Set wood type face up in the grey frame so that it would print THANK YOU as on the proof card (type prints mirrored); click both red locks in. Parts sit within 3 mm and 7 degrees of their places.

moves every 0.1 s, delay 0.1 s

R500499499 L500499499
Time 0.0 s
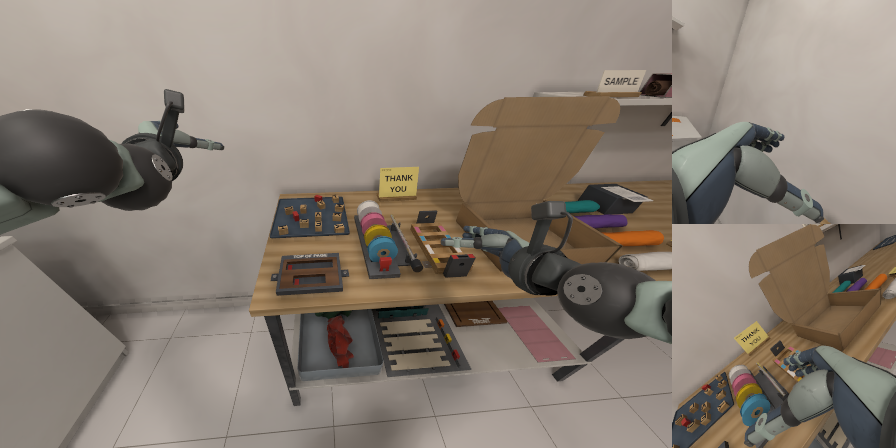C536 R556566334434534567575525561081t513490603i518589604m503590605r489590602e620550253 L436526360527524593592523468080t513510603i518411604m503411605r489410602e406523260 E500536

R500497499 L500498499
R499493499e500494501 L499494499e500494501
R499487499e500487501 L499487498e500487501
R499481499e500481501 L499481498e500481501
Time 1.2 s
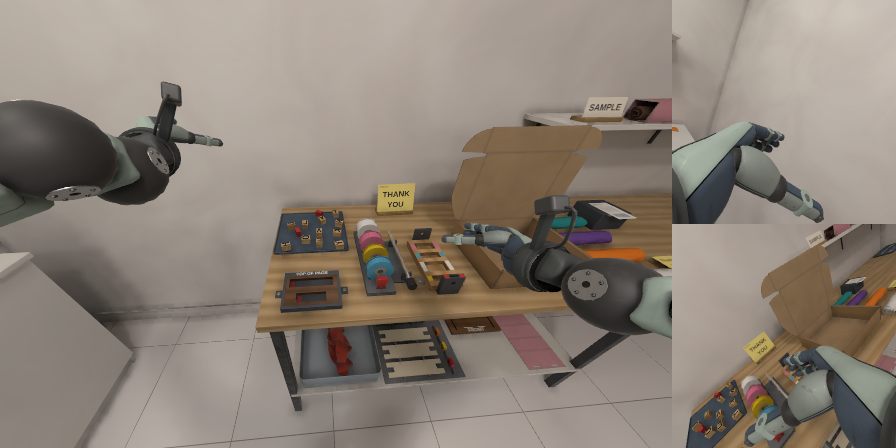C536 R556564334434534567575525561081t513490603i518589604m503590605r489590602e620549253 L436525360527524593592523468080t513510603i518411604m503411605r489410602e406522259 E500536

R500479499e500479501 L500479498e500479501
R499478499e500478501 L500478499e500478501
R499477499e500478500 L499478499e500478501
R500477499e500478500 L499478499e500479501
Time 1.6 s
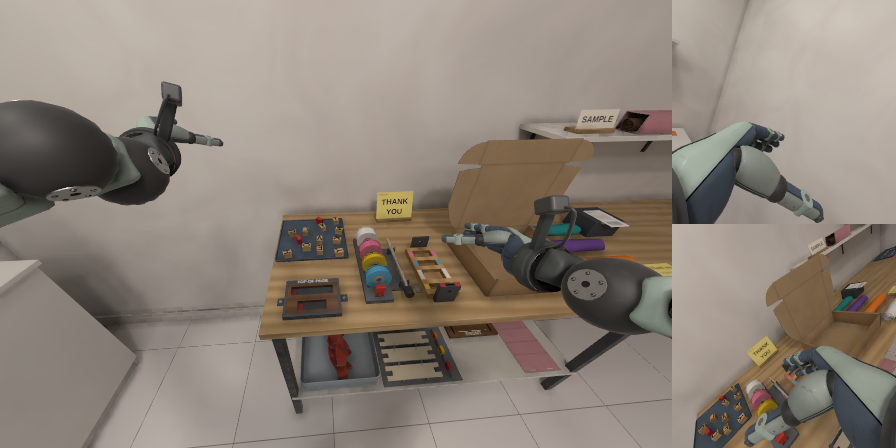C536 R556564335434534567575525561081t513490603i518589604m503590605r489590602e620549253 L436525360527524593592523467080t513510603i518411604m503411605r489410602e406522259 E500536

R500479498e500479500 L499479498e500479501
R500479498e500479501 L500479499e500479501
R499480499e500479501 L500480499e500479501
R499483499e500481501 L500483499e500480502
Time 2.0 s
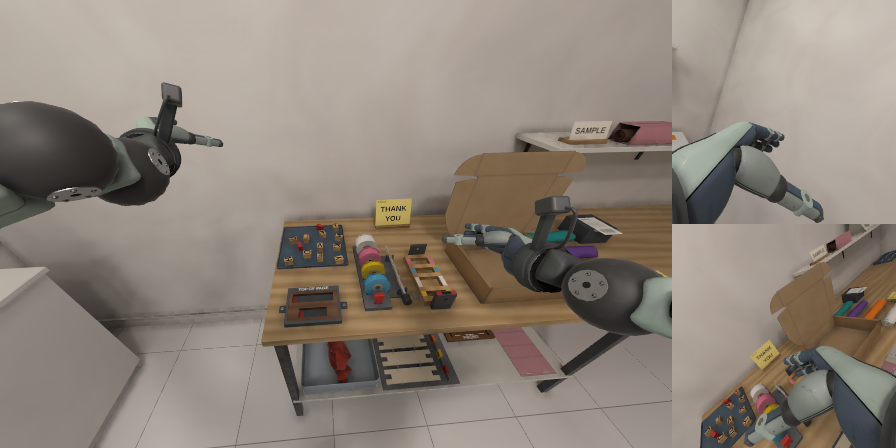C536 R556564334434534567575525561081t513490603i518589604m503590605r489590602e620549253 L436525360527524593592523467080t513510603i518411604m503411605r489410602e406522259 E500536

R499489499e501486501 L499488499e499485502
R500495499
R500498499
hold
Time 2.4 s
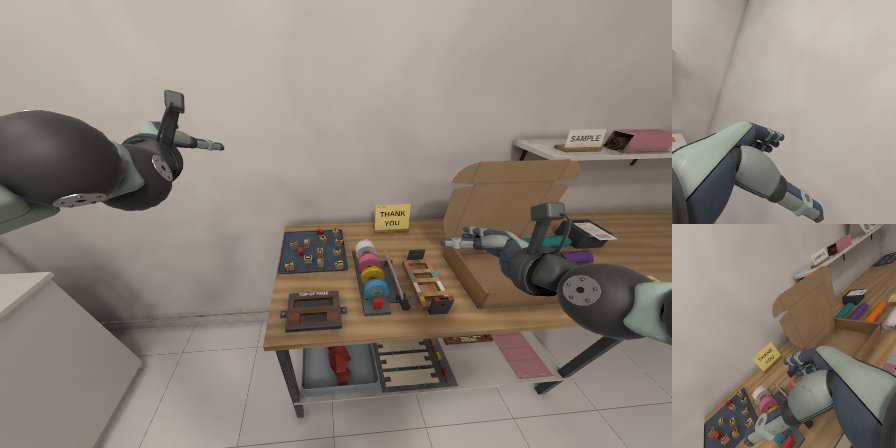C536 R556566334434534567575525561081t513490603i518589604m503590605r489590602e620550253 L436526360527524593592523467080t513510603i518411604m503411605r489410602e405523260 E500536

hold
hold
L500499498 B500501499
B499504494
B497509488
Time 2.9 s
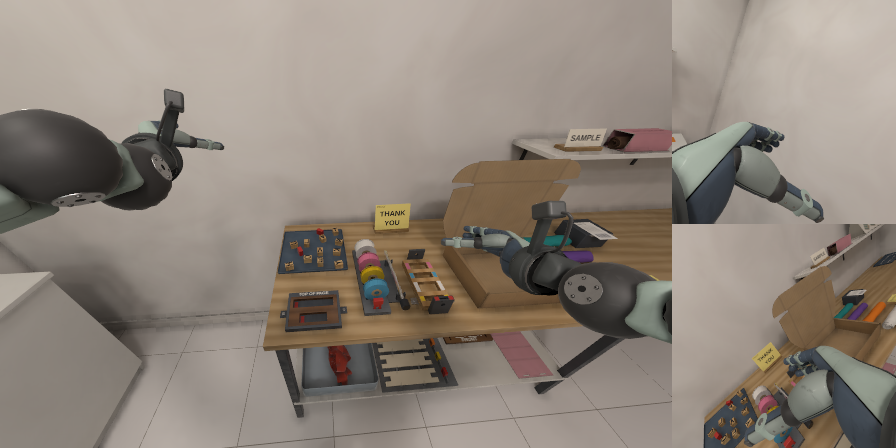C536 R556566334434534567575525561081t513490603i518589604m503590605r489590602e619550253 L436526360527524593592523467080t513510603i518411604m503411605r489410602e405523259 E500536

B496515481
B495520474
B494525467
B493530462
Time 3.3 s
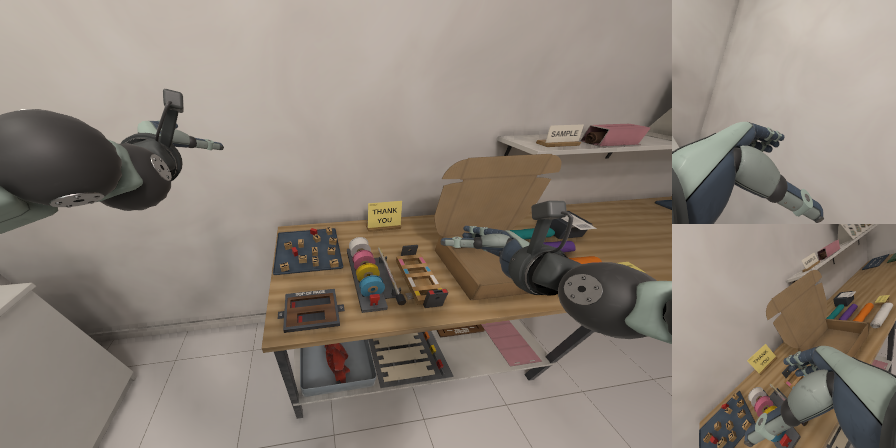C536 R556566334434534567575525561081t513490603i518589604m503590605r489590602e619549253 L436526360527524593592523468080t513510603i518411604m503411605r489410602e405523259 E500536

B492534456
B491538450
B490543445
B490547440
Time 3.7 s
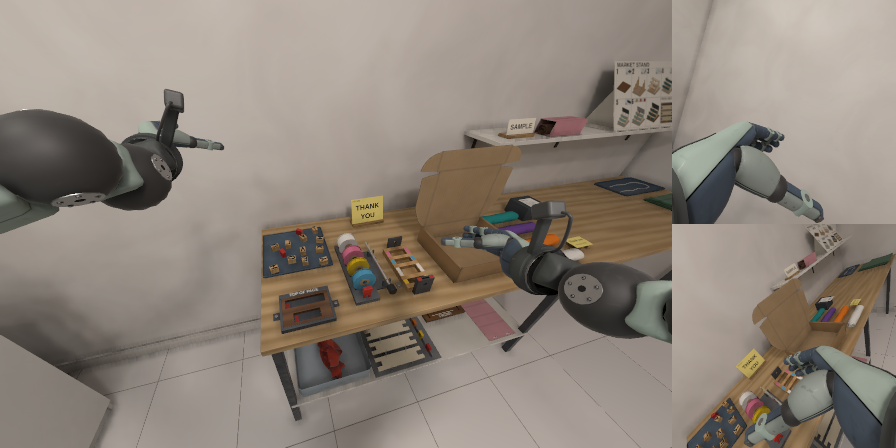C536 R556566334434534567575525561081t513490603i518589604m503590605r489590602e619550253 L436526360527524593592523468080t513510603i518411604m503411605r489410602e405523260 E500536

B490550435
B489553430
B488557427
B488559424
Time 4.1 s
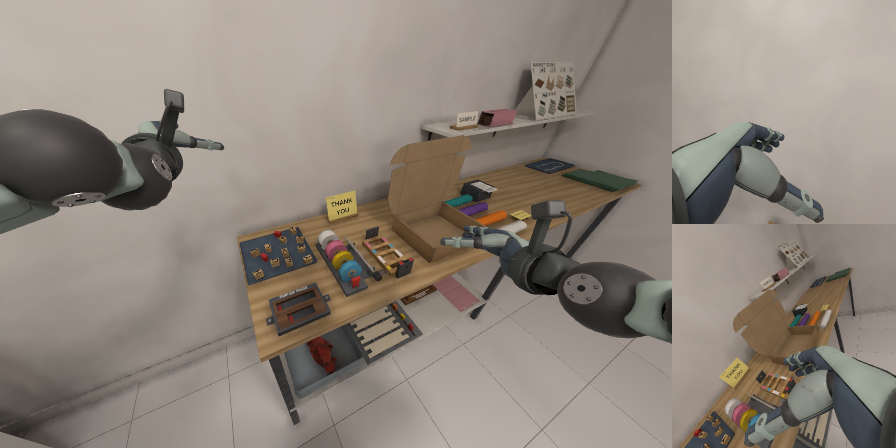C536 R556566335434534567575525561081t513490603i518589604m503590605r489590602e619550253 L436526360527524593592523468080t513510603i518411604m503411605r489410602e405523260 E500536

B488562420
B487563418
B487565416
B487566415
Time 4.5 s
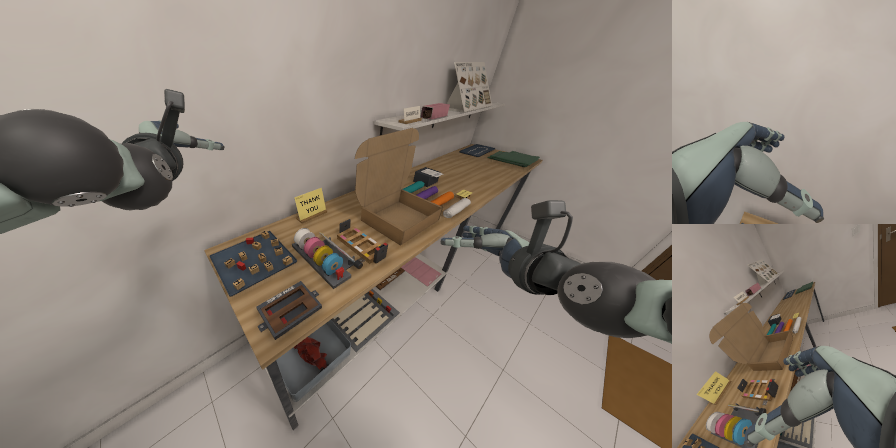C536 R556566335434534567575525561081t513490603i518589604m503590605r489590602e620550253 L436526360527524593592523468080t513510603i518411604m503411605r489410602e405523260 E500536

B487567413
B487568413
B487568413
B487567413
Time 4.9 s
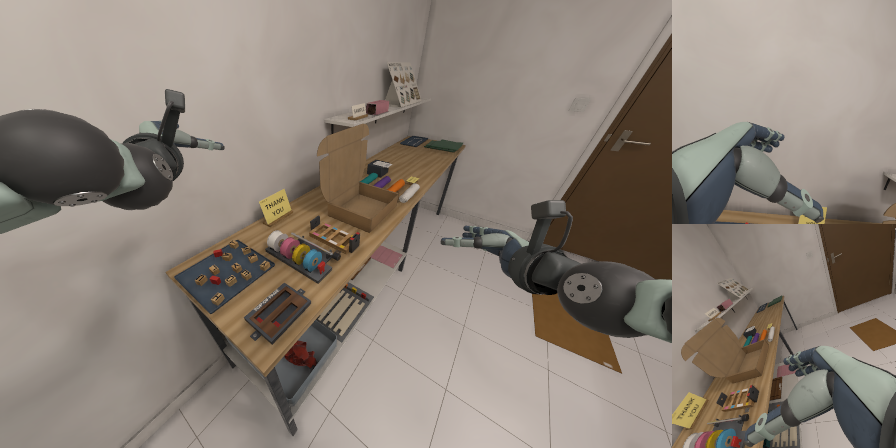C536 R556566335434534567575525561081t513490603i518589604m503590605r489590602e620550253 L436526360527524593592523468080t513510603i518411604m503411605r489410602e405523260 E500536

B488566414
B488565416
B488563419
B487561421
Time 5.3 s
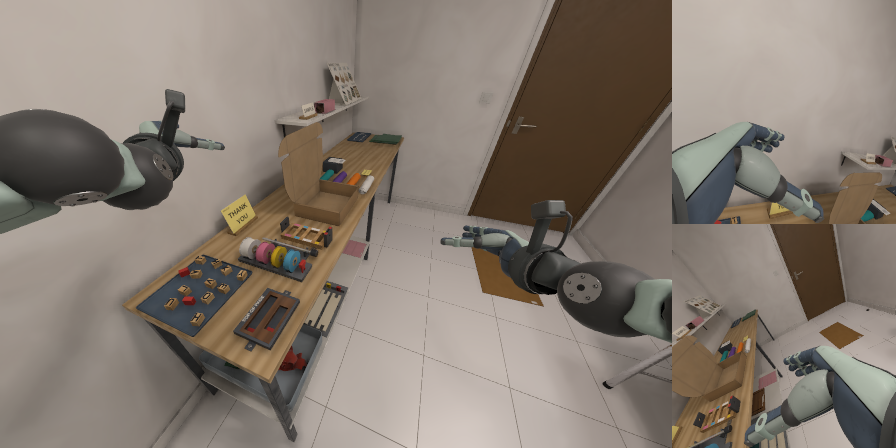C536 R556566335434534567575525561081t513490603i518589604m503590605r489590602e620550253 L436526360527524593592523468080t513510603i518411604m503411605r489410602e406523260 E500536

B488559424
B488556427
B489553431
B489550436
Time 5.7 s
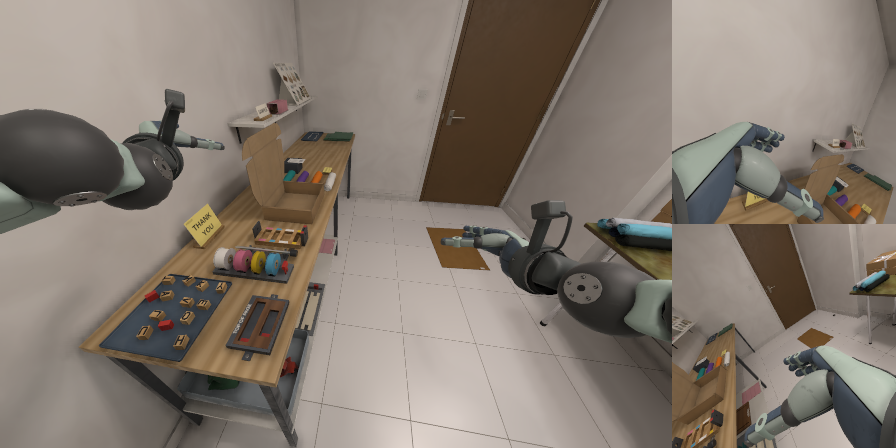C536 R556565335434534567575525561081t513490603i518589604m503590605r489590602e620550253 L436526360527524593592523468080t513510603i518411604m503411605r489410602e406523260 E500536

B490546440
B491542445
B492537451
B492533457
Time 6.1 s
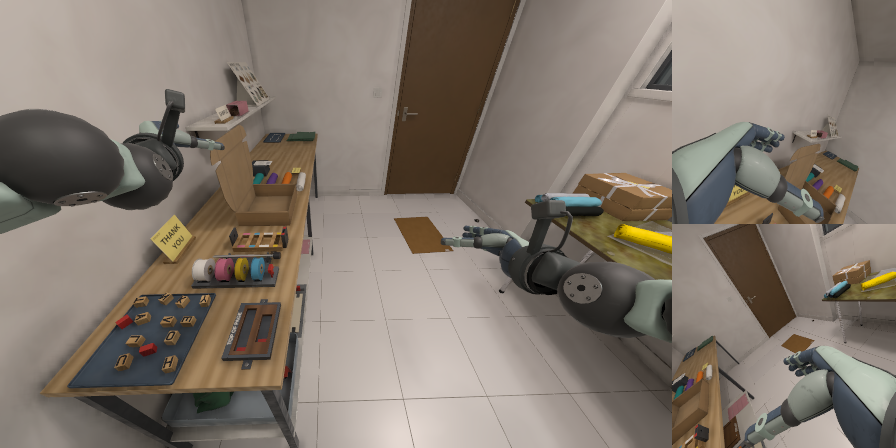C536 R556565335434534567575525561081t513490603i518589604m503590605r489590602e620550253 L436526360527524593592523468080t513510603i518411604m503411605r489410602e406523260 E500536

B493529463
B494524469
B495519475
B496514482
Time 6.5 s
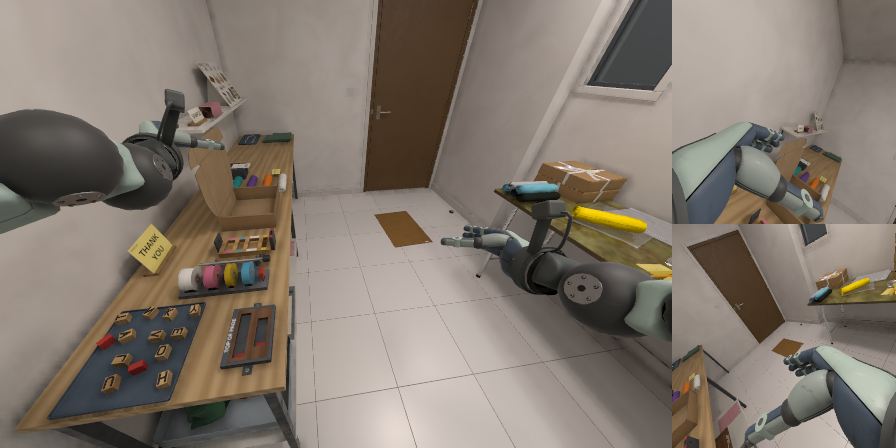C536 R556565335434534567575525561081t513490603i518589604m503590605r489590602e620550253 L436526360527524593592523467080t513510603i518411604m503411605r489410602e406523260 E500536

B498509488
hold
hold
hold
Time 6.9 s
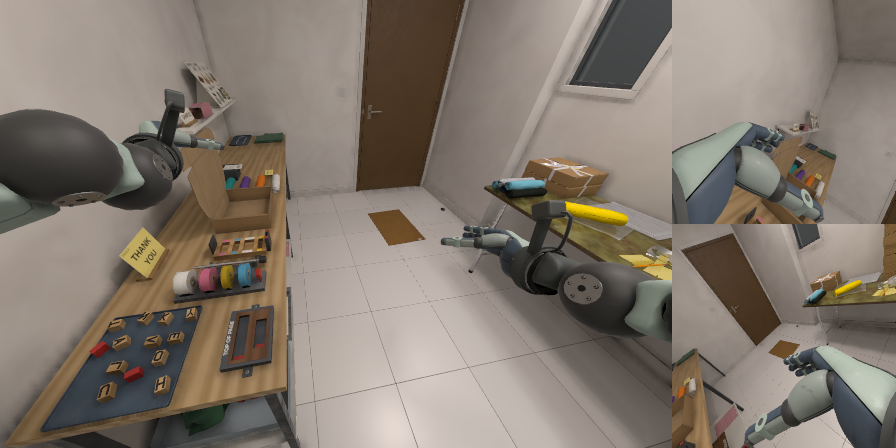C536 R556565335434534567575525561081t513490603i518589604m503590605r489590602e620550253 L436526360527524593592523467080t513510603i518411604m503411605r489410602e406523260 E500536

hold
hold
hold
hold
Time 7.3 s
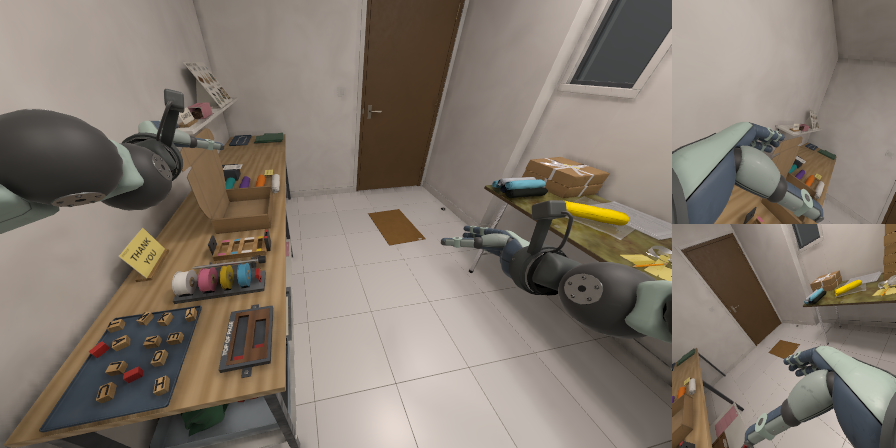C536 R556565334434534567575525561081t513490603i518589604m503590605r489590602e620550253 L436526360527524593592523467080t513510603i518411604m503411605r489410602e406523260 E500536

hold
hold
E506502
E527509
E560519
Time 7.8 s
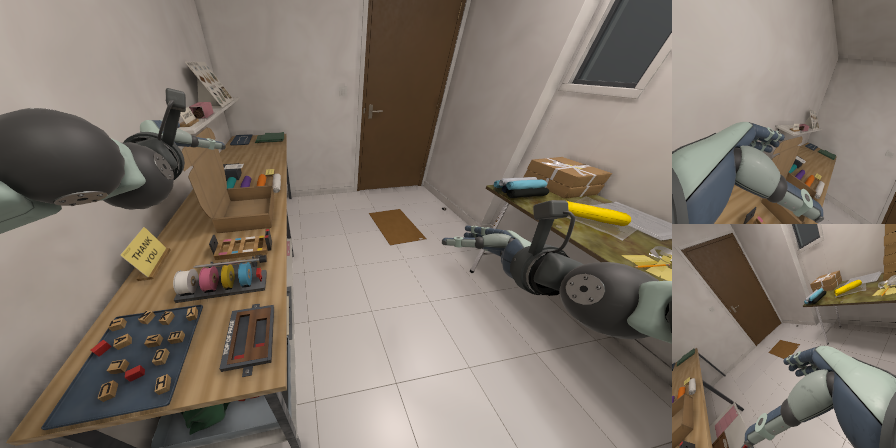C537 R559565333436534569577525559081t513490603i518589604m503590605r489590602e620549249 L440526362530524592591523465080t513510603i518411604m503411605r489410602e406522262 E501536

E594530
E620538
E631542
E627540
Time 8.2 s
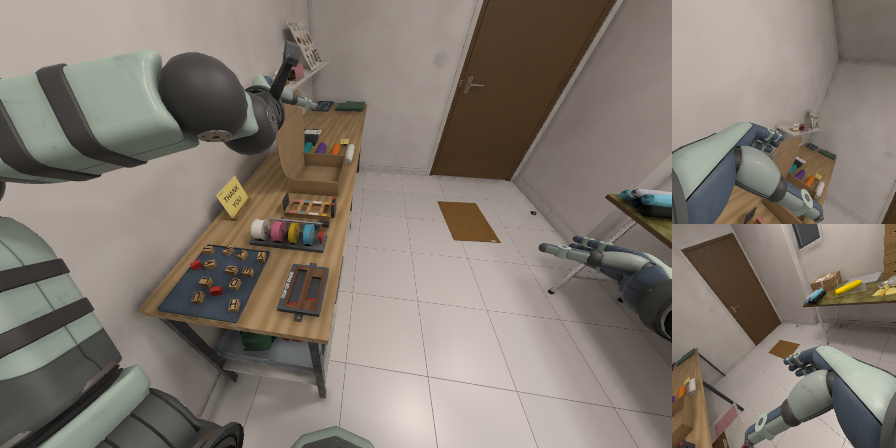C545 R597563299472534590595525520081t513490603i518589604m503590605r489590602e616547198 L501524377567524571567523429080t513510603i518411604m503411605r489410602e428520301 E527544

E607534
E573523
hold
hold
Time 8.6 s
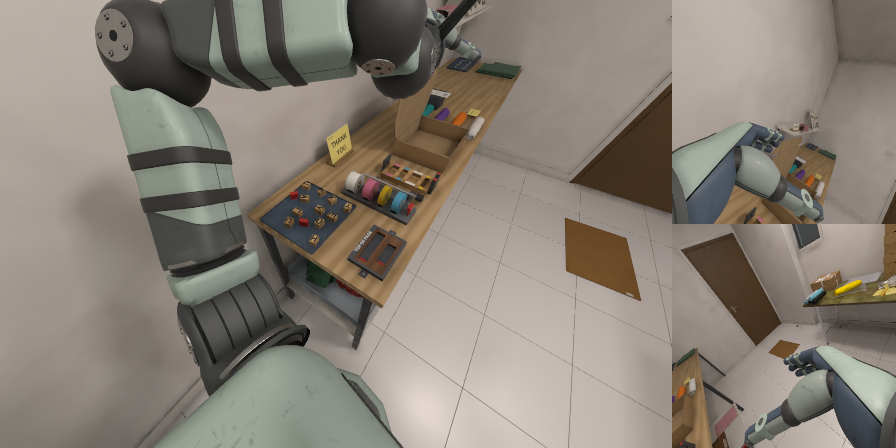C551 R614561261507534594596525484081t513490603i518589604m503590605r489590602e595545159 L553522368588524541536523410080t513510603i518411604m503411605r489410602e458518325 E548551

hold
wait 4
Lm500501500
Li498500500m500516499r500509501
Li496500500m500537488r500536496
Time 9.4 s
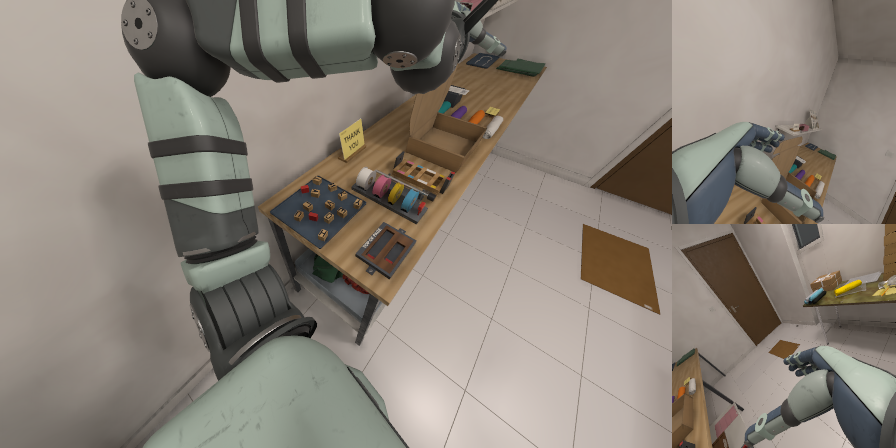C552 R614561259509534594595525482081t513490603i518589604m503590605r489590602e593545158 L556522367589524540535523409080t513510603i518411604m503411605r489410602e460518325 E549551

Li496500500m501548468r502554473
Li497500500m502537463r502545457
Lm502517472r502523461
hold
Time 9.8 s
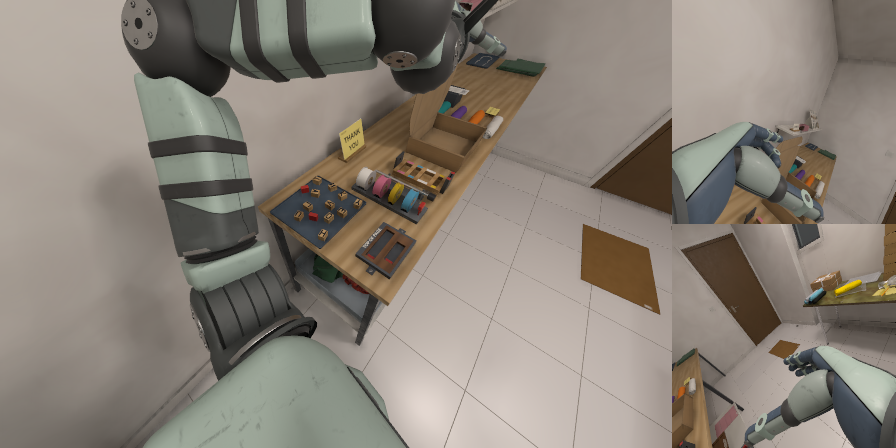C552 R614561259509534594595525482081t513490603i518589604m503590605r489590602e593545158 L556522367589524540535523409061t513510603i513411604m505462573r491466571e460518325 E549551

Lm500502494r500501493
Lm500500496r500499495
L496502501500499500500
L492507503499498501500
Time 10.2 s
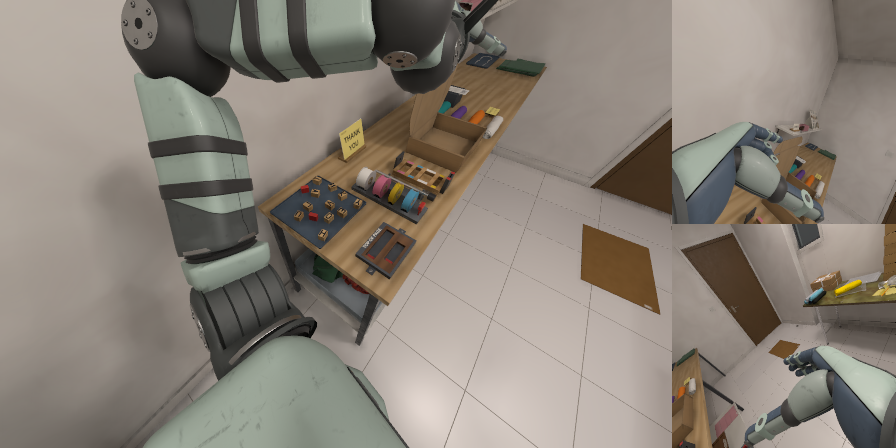C552 R614561259509534594595525482081t513490603i518589604m503590605r489590602e593545158 L556522367589524540535523409060t513511603i513411604m505464564r491467557e460518325 E549551

L485514507498497501500t500498501i500501501m500500499
L479521511497495502500t500487503i500512503m500500498r500500499
L473529515497493503500t500499500i500501500m500500499r501500500
L467535518496491503500t500496501i500504501
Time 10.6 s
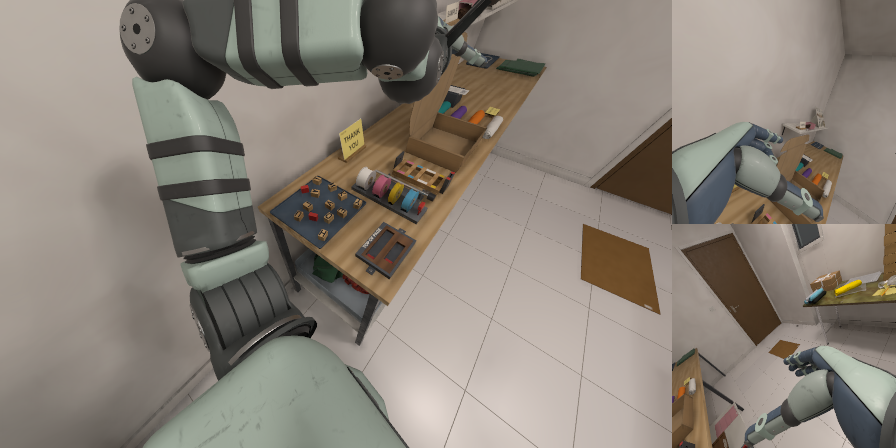C552 R614561259509534594595525482081t513490603i518589604m503590605r489590602e593545158 L549529371585528544539521411051t513505605i513419606m505463562r491466555e456521328 E549551

L464539520495491503500t500482502i500516501m500500499r500500499e487508505
L463542520495491504500t500501500i500497499m500500501r500500501e486505501
L462542520495490504500t500502499i499496498e488503498
L462542521494490504500t500501500i500495499m500500501r500500501e489506502
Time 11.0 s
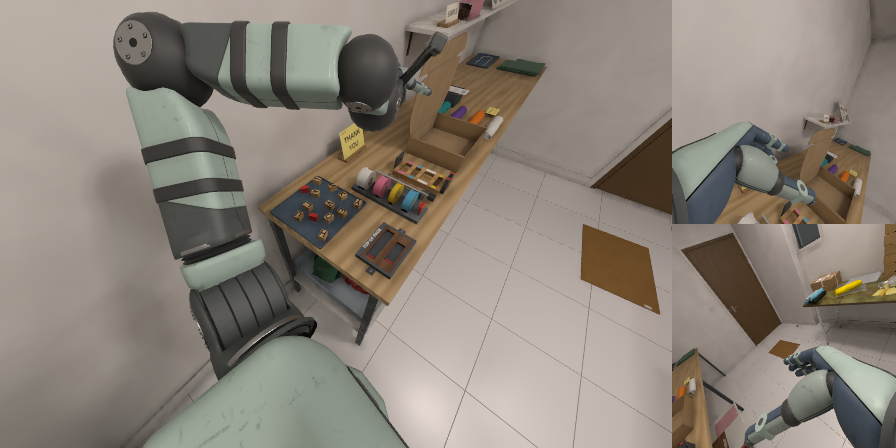C552 R614561259509534594595525482081t513490603i518589604m503590605r489590602e593545157 L534547380577535553550517415040t513498606i513428608m505463562r492466555e450524329 E549551

L463542521494490503500t501477501i501519500m500500498r500500498e490506502
L463542522494490503500t500502499i500492498m499500500r499500500e491509505
L462542522494490503500t500505498i499489497m500500501e490512507
L462542521494490503500t500508498i499490498m500500501r500500501e489514508
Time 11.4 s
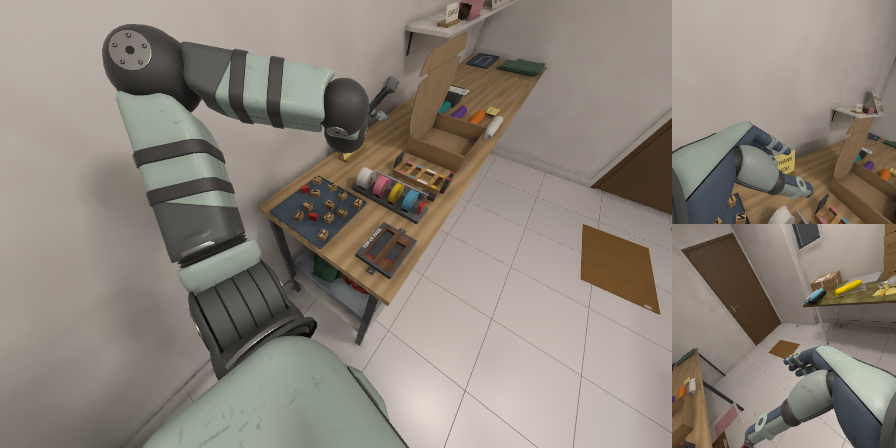C552 R614561259509534594595525482081t513490603i518589604m503590605r489590602e593545158 L518565390567543560561513422032t513493607i513432608m505463561r491466555e445528331 E549551

L463542521494490502500t500492499i500505498
L463541521493490502500t500495499i500502498
L463542521493491502500t500486500i500506500m500500499r500500499e483530513
L462541522494491502500t500503499i500487498m500501500r500500499e478541514
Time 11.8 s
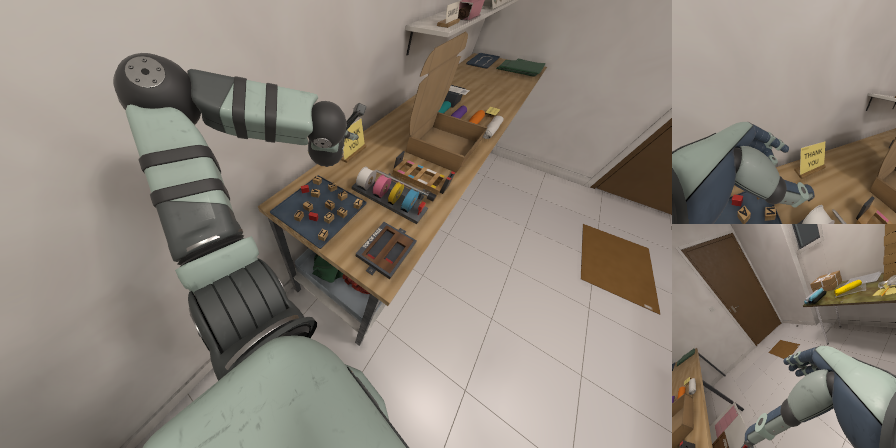C552 R614561259509534594595525482081t513490603i518589604m503590605r489590602e593545158 L502583399557551564572508431033t513492605i513431606m505463562r492466556e439538335 E549551

L462541522494491502500t500501500i500492499m500500501r500500501e474560515
L463541522494491502500t500501499i500496498m500500501r500500501e472578512
L464542522494491501500t500496500i500506499e476585505
L465544522494491501500i500510500e484575496
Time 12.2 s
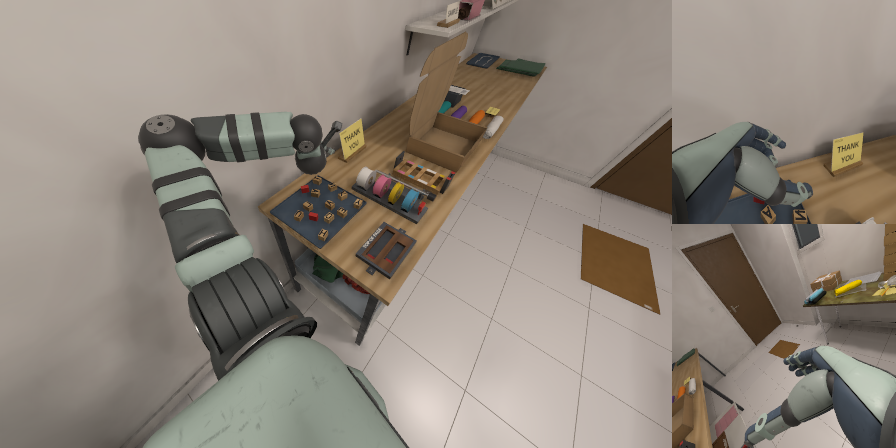C552 R614561259509534594595525482081t513490603i518589604m503590605r489590602e593545157 L487601409547559566580504440034t513491604i513424605m505463563r492466556e428568339 E549551

L469547520495492501500t500489499i500510500m500500499r500500499e487550491
L477548519496493501500t502473494i502525496m500500497r500500498e493519494
L486545516498495500500t500501500i500501500m500500499r500500499e501493501
L496539512499498500500t500503501i500501500m500500501
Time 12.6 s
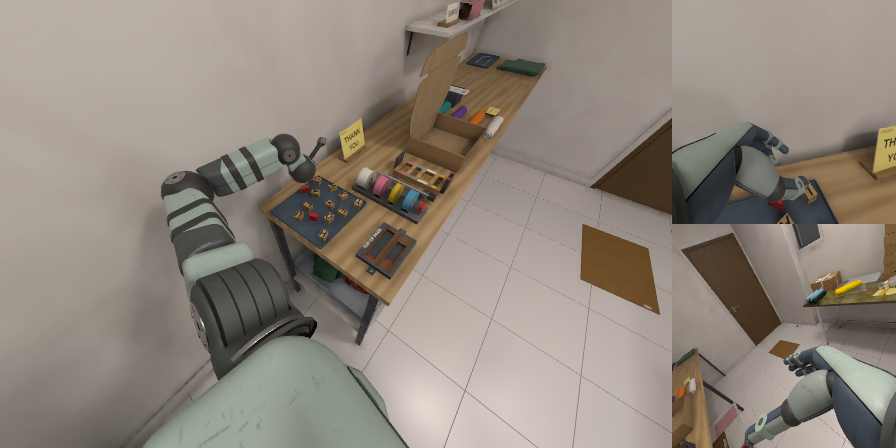C552 R614561259509534594595525482081t513490603i518589604m503590605r489590602e594546157 L475622418539564566586500449008t514474602i514443604m505463561r492466555e425580337 E549551

L502532508t499514502i499490501r500500501
L503520505
L501513501
L500505499
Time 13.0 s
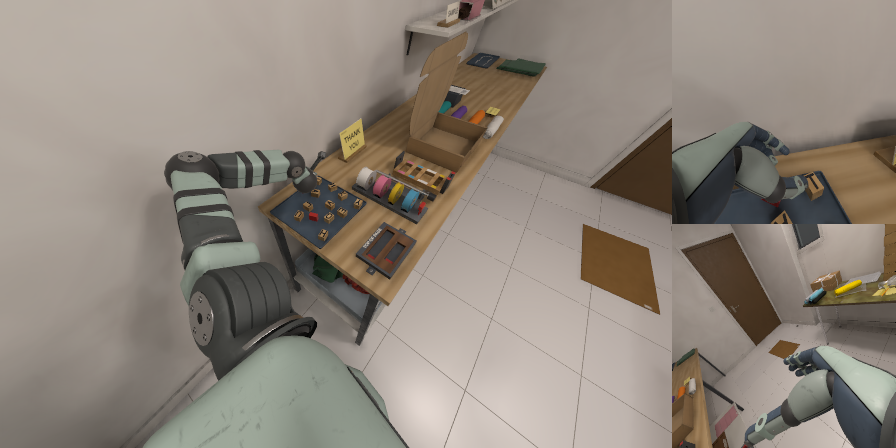C552 R614561259509534594595525482081t513490603i518589604m503590605r489590602e593545157 L475634422539564566586501449023t513486604i513435605m505463563r492466555e431571342 E549551

hold
hold
hold
hold
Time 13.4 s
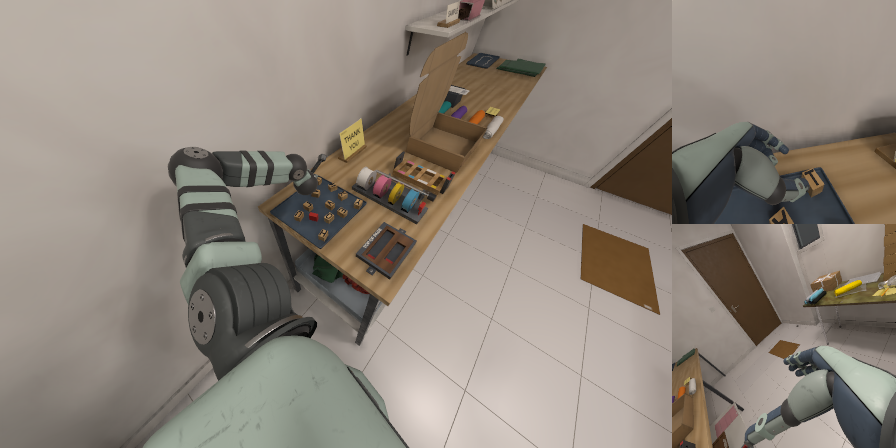C552 R614561259509534594595525482081t513490603i518589604m503590605r489590602e593545157 L475635422539564566586500449025t513487604i513435605m505463563r492466555e432571342 E549551

hold
L499497498
hold
hold
hold
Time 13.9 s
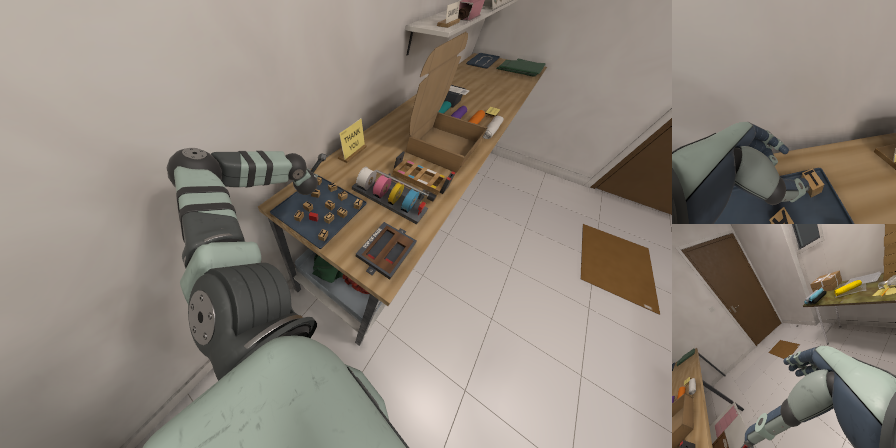C552 R614561259509534594595525482081t513490603i518589604m503590605r489590602e593545157 L475634422539564566586500449025t513487604i513435605m505463563r492466555e431571342 E549551

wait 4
L500503502500499500500
L502507506
L505511510500499500500
L506514512500498500500
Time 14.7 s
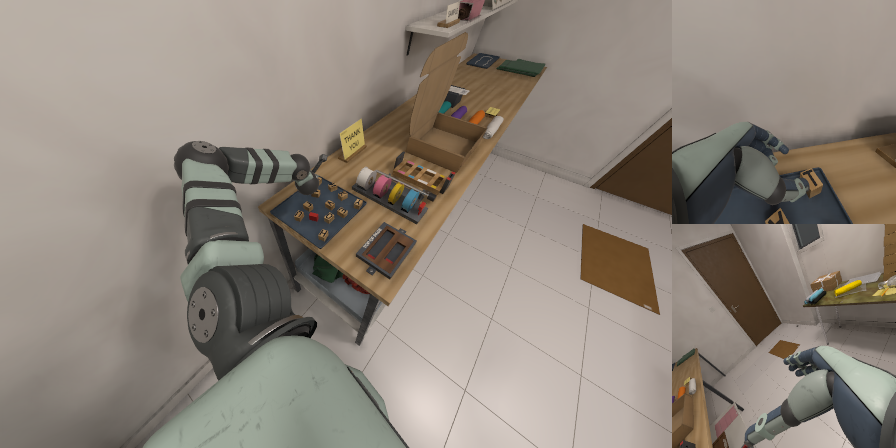C552 R614561259509534594595525482081t513490603i518589604m503590605r489590602e593545157 L476637425538564567587500450025t513487604i513435605m505463563r492466555e438568345 E549551

L506516513
L506516513500498500500
L504516511
L503517508t500498500i500501500
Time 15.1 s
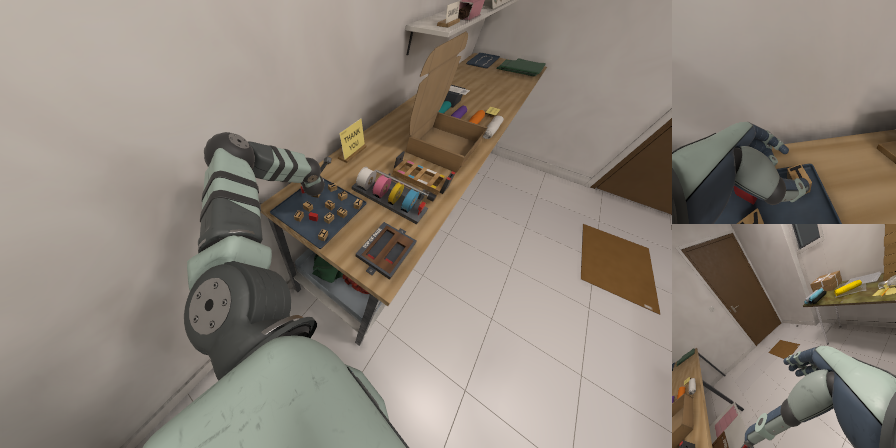C552 R614561259509534594595525482081t513490603i518589604m503590605r489590602e593545157 L479644430536564567588500452025t513487604i513435605m505463563r492466555e450568350 E549551

L501514504t500495500i500505500
L500510500t500491500i500508500
L500505499t500496500i500506500
Lt500495499i500504499m500500499r500500499
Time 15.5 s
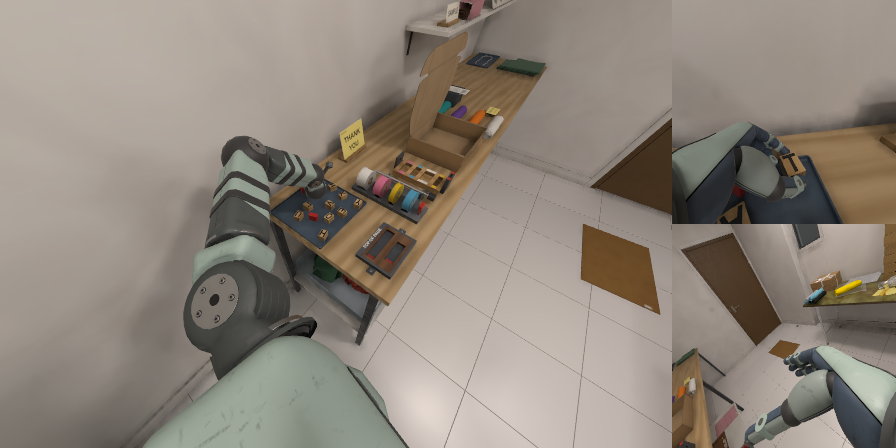C552 R614561259509534594595525482081t513490603i518589604m503590605r489590602e593545157 L480649431537564567588500452016t513481604i513440605m505463563r492466555e454570351 E549551

Lt500490498i501509498m500500497r500500498
Lt501484496i502515496
Lm500500497r500500497
Lt502484496i502515496m500500497
L499497499r500500498
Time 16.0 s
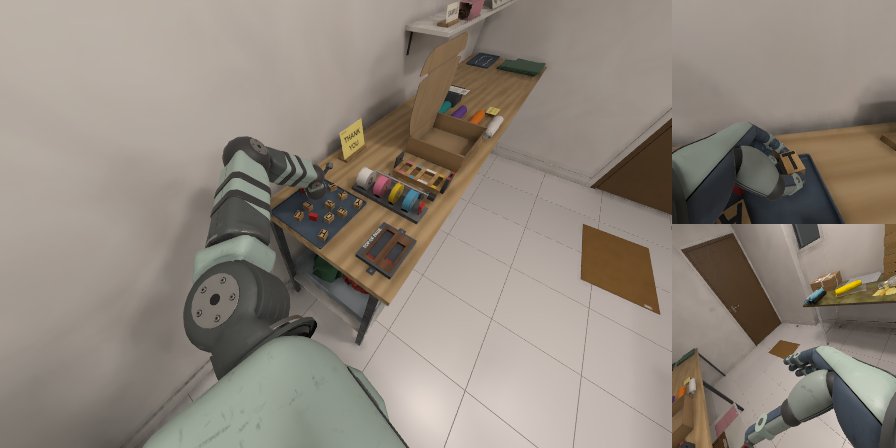C552 R614561259509534594595525482081t513490603i518589604m503590605r489590602e593545157 L480650432537564567588500452014t513479604i513442605m505463559r492466553e454571351 E549551

L499491499m500500497r500500498
L500483498r500500498
L504476494
L510473489i502515496m500500498r500500498
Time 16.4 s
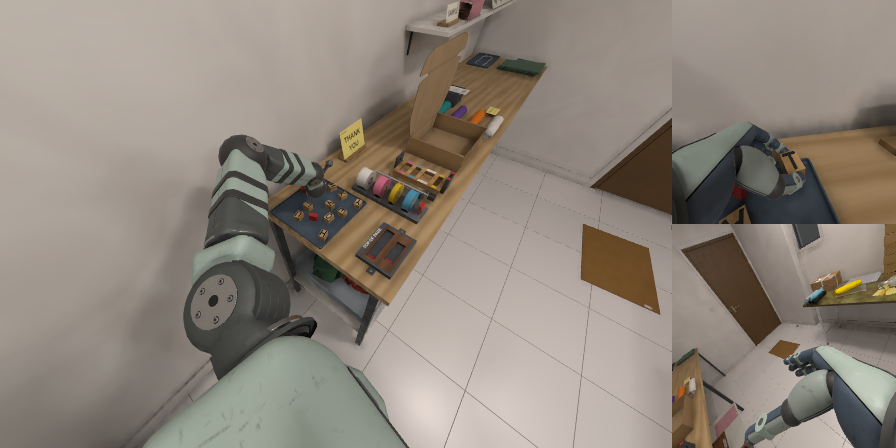C552 R614561259509534594595525482081t513490603i518589604m503590605r489590602e593545157 L480645431536564567588500452014t513479604i513442605m505463556r492466550e451568350 E549551

L517481480500501499500
L524491473500502500500
L527498470500503500500m500499498r500499499
L528499469500503500500
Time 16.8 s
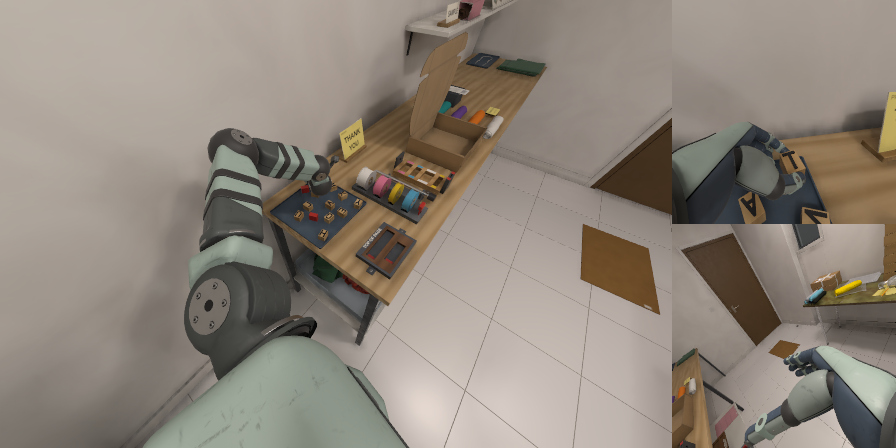C552 R614561259509534594595525482081t513490603i518589604m503590605r489590602e593545157 L488639422538564566587500451014t513479604i513442605m505463554r492466549e452565350 E549551

L528499468500503500500
L528499467
L529499466500502500500r500499499
L530499466500503500500e542495502
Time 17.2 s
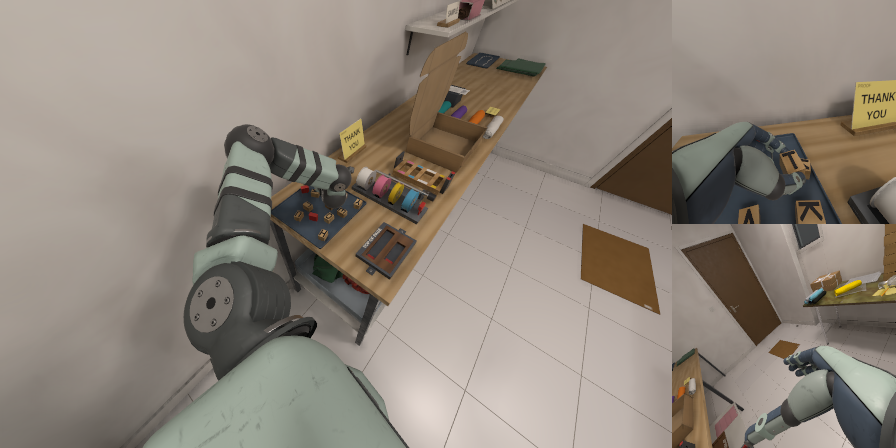C552 R614561259509534594595525482081t513490603i518589604m503590605r489590602e593545157 L500639409540564565585500447014t513479604i513442605m505462553r492465548e463565351 E549551

L531499465500503500500e552488498
L531499464500502500500e561484492
L531499463500502500500e564484486
L532499463500502500500e564485479
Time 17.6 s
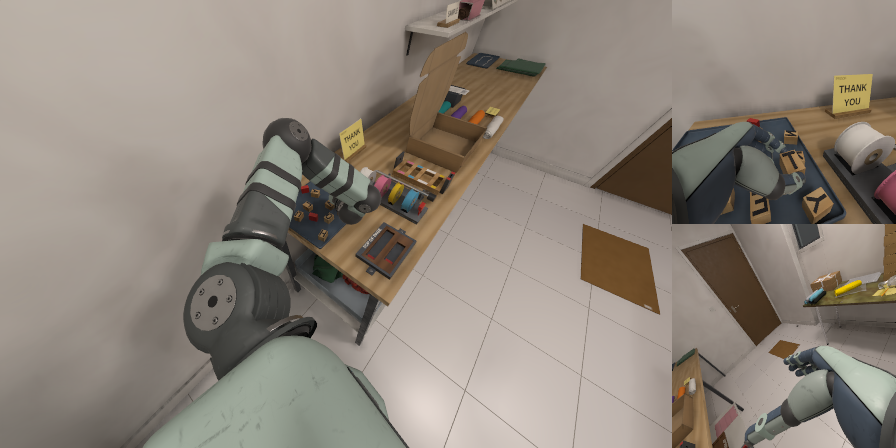C552 R614561259509534594595525482081t513490603i518589604m503590605r489590602e593545157 L514639394543564563583500444014t513479604i513442605m505462553r492464547e486559349 E549551

L533499462500503500500e564486472
L533499462500503500500e562489465
L534499461500503500500e558490459
L534500460500503500500e552492455
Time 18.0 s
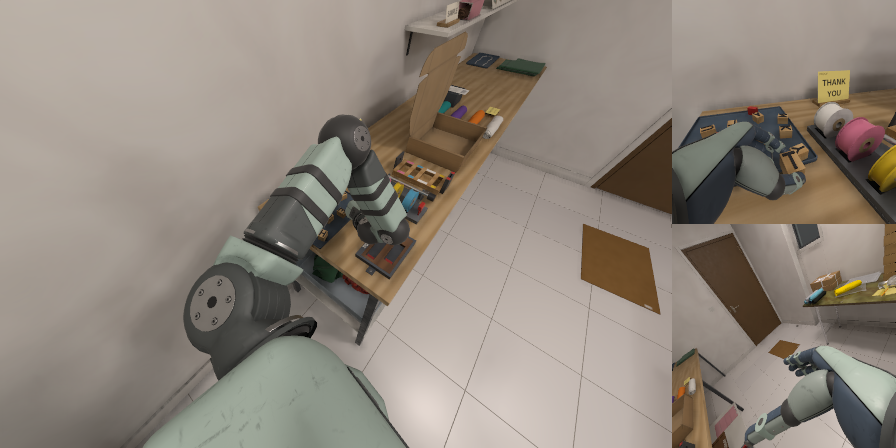C552 R614561259509534594595525482081t513490603i518589604m503590605r489590602e593545157 L528639378546564561580500440014t513479604i513442605m505462553r492464547e512554335 E549551

L531501464e544495455
L526503470500502500500e535498459
L516508482e524503470
L506512492e516507481
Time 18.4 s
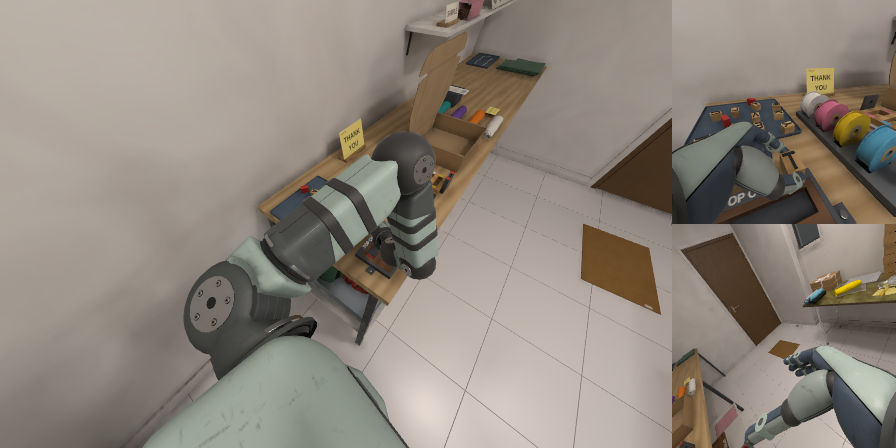C552 R614561259509534594595525482081t513490603i518589604m503590605r489590602e593545158 L540640364548564560578500437014t513479604i513442605m505462553r492464547e527553318 E549551

L501509498e508506491
Le503502497
hold
hold
